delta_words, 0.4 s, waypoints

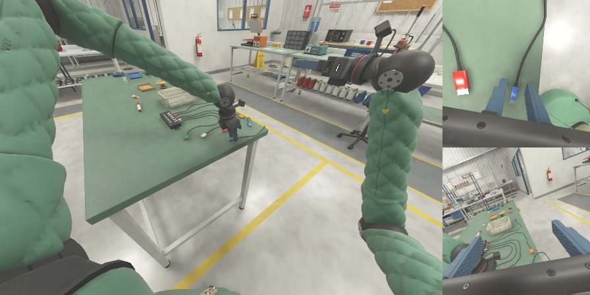R 286 103 530, -50 7 86, 86 12 49, 110. L 57 416 567, 24 96 12, 45 -1 -89, 29. Camera 436, 0 65 76, 100 0 0

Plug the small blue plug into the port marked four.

R right 0 L down 5 away 1 tipaway 0
